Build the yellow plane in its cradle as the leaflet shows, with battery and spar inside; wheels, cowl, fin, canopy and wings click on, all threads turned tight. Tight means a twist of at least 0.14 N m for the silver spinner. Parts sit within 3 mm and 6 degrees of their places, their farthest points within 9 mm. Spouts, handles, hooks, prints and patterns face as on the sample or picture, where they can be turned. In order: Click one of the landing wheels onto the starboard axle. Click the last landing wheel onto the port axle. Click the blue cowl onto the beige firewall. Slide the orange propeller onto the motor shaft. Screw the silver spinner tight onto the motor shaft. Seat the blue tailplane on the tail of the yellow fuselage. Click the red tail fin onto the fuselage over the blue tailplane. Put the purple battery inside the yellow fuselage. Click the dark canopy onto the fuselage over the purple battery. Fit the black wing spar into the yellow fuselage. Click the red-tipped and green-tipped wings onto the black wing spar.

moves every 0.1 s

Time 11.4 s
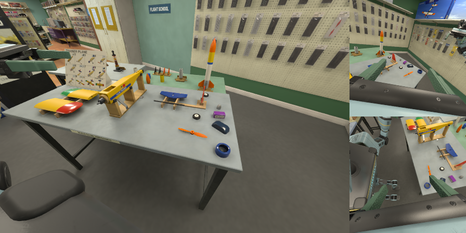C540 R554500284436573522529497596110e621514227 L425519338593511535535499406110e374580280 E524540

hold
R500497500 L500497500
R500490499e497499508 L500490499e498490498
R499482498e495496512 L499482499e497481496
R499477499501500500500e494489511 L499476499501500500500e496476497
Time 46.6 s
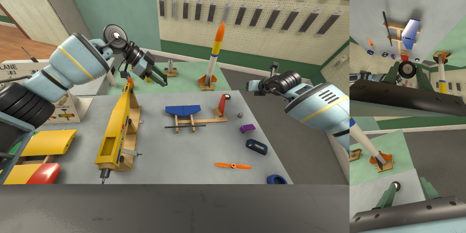C553 R600604380498569573600501501064e628568267 L491576358570572500500500600044e407552297 E500553

B497512526
B498506512
hold
hold
hold
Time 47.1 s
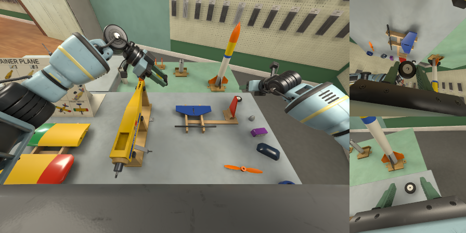C553 R600604380498568573600501501064e627568267 L491576358569572500500500600044e407552297 E500553

hold
hold
hold
hold
R501507500
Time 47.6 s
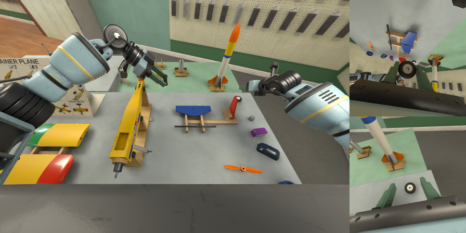C553 R600604380498568573600501501064e627568267 L491576358569572500500500600044e407552297 E500553

R501516501
R502525502
R503529504500501500500
R502526504
R500518504
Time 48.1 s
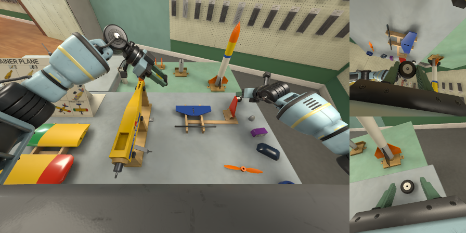C553 R601617382499569573600501501064e625573268 L491576358569572500500500600044e407552297 E500553

R500509502
hold
hold
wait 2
R497504501
R493509501
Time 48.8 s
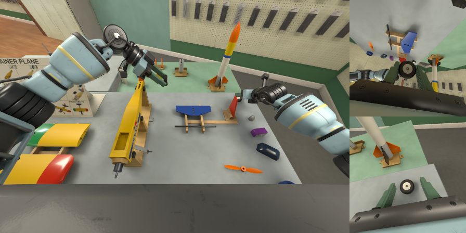C553 R600619382499568573600501501064e623574268 L491576358569572500500500600044e407552297 E500553

R494514503
R498516505
R499515505499500499500
R500512504
hold
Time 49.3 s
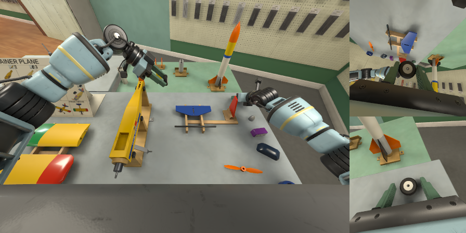C553 R598627384499569572600500501064e619577271 L491576358569572500500500600044e407552297 E500553

R500502500
hold
R500500500500500500460
R500500500500500500460
R500500500500500500460
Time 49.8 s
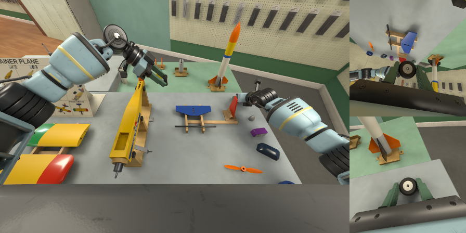C553 R598627385499569572600500501044e619577271 L491576358569572500500500600044e407552297 E500553

R500500500500500500460
R500500500500500500490
R500500500500500500490
R500500500500500500490
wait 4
R500492500 L496499500
R500484500500500501500 L492497500
R498476499498502504500 L487494500
R497473498495505507500 L485494500
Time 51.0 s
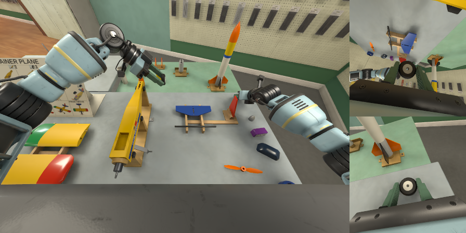C553 R598621384498570571600503499044e621575271 L487575358569572500500500600044e405551297 E500553

R495474497493507510500 L486495500
R494478496491508513500 L490497500
R494481495491509514500 L495498501
R493481495491509513500e499488508
R491481495490509513500
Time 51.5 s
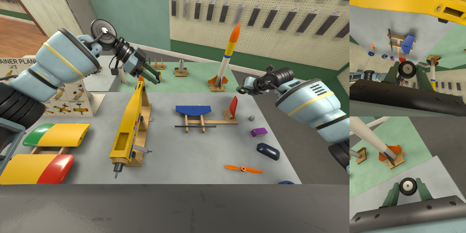C553 R595609382492579560595524482044e621569274 L483574358569572500500500600044e402550296 E500553

R490481494490510513500
R489483493491510513500
R489483493491509514500
R488484493491509514500
R487484493491509513500
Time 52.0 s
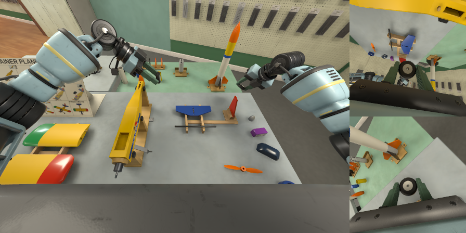C553 R589599378480586548581542459044e619566278 L483574358569572500500500600044e402550296 E500553

R485484492490509513500
R484485492490509513500
R484486491491509513500
R483488491491509514500
R481490490490509514500
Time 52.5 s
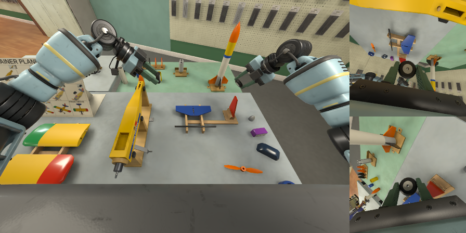C553 R580591374465586537560550438044e617564281 L483574358569572500500500600044e402550296 E500553

R481491490490509513500
R480492490491509513500
R479494489491509513500
R479496489491509514500
R480498490491509514500
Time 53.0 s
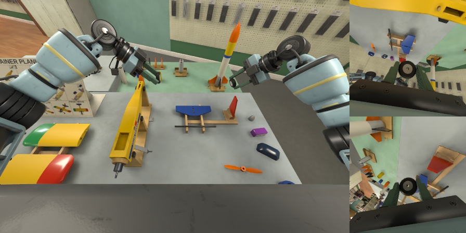C553 R570587368451582529537550422044e616566281 L483574358569572500500500600044e402550296 E500553

R479500490491509513500
R479501490491509513500
R479504490491509513500
R479506489491509513500
R477509489492508511500
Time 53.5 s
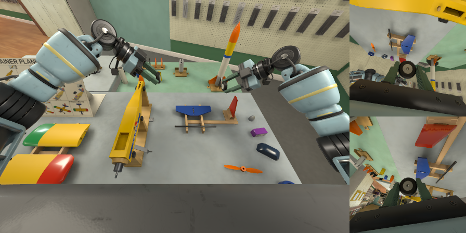C553 R557588362435572525507539408044e616573277 L483574358569572500500500600044e402550296 E500553

R477512489494506508500
R480512490497503505500
R486510493
R493506496
hold
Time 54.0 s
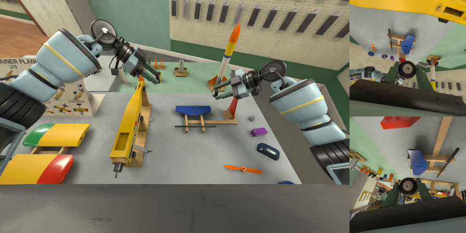C553 R548593357431567525499534406044e615579275 L483574358569572500500500600044e402550296 E500553

hold
hold
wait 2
B497502500
B493507500
B488512500
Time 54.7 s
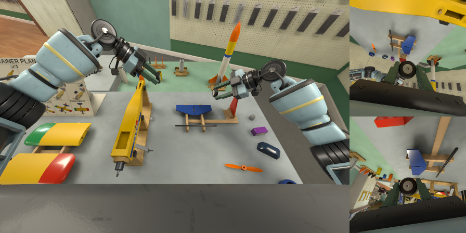C553 R548594357430567525499534406044e614578274 L483574358569572500500500600044e402550295 E500553

B483517500
B478521500
B474524499
B471528499
B468531500
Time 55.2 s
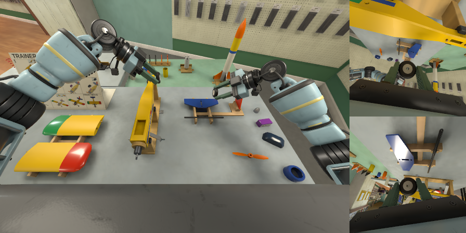C553 R548594357431567525499534406044e616578276 L483574358569572500500500600044e404550297 E500553

B466533500
B464535500
B463536499
B463536499
L500500500 B463536500
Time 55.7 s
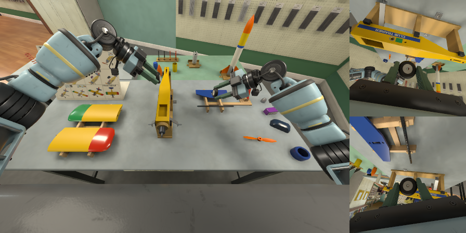C553 R548594357431567525499534406044e617579277 L483574358569572500500500600044e404550298 E500553

B463536500
B465534499
B468531499
B470529500
B473526500
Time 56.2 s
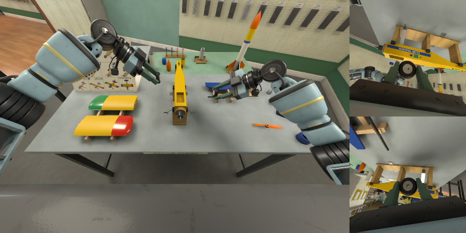C553 R548594357431568525499534406044e616579276 L483574358569572500500500600044e404550297 E500553

B477522500
B482517500
B487513500
B492508500
B496504500
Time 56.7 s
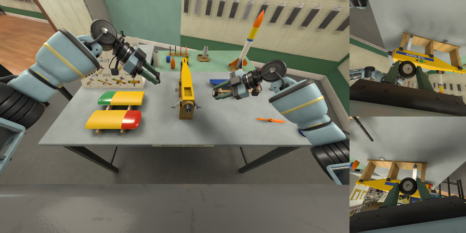C553 R548593357431568525499534406044e615579275 L483574358569572500500500600044e403550296 E500553

hold
hold
hold
hold
hold
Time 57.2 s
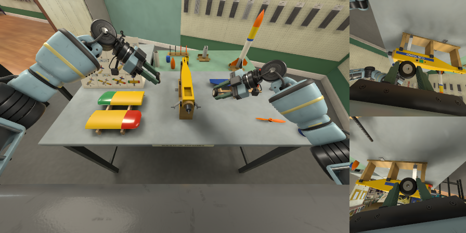C553 R548594357431568525499534406044e615578275 L483574358569572500500500600044e402550296 E500553

R499505500 L499506500
R499512500 L498513500
R497520500 L497521500
R494525500 L496528500
R490527499 L496538499
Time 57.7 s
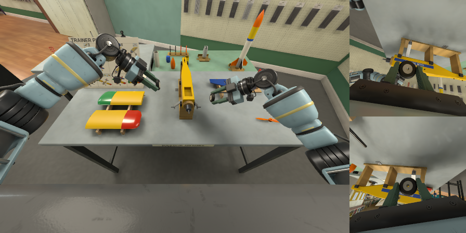C553 R546603357431567525499534406044e614582273 L481585358569572500500500600044e401555295 E500553

R487523500 L498542500
R486514500 L502544500
R488507500 L507543500
R493502500 L514534500
R498500500500499500500 L518524500
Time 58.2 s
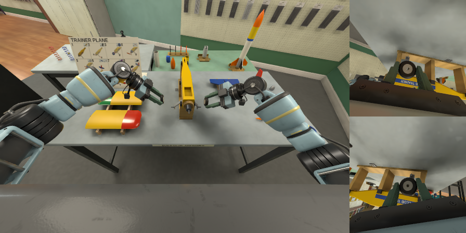C553 R541609357431567525499534406044e610585273 L485606358569572499501500600044e405565293 E500553

L517513499
L513505500
L508501500
hold
hold
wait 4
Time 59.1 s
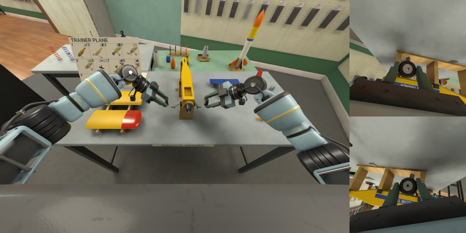C553 R541608357430567525500534406044e610585274 L490609358569572500501500600044e409567294 E500553

R501508500 L500505500
R502516500 L499511500
R501523500 L499517500
R500524501500500499500 L499520501500500501500
R496518500 L500519501
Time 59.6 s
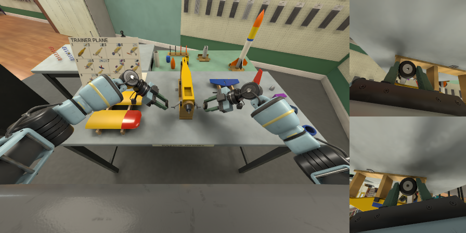C553 R541617357431568524500534406044e609588272 L490615358569572499501500600044e410570294 E500553

R494509500 L502516500
R495503500 L504510500
L506504500500500501500
hold
hold
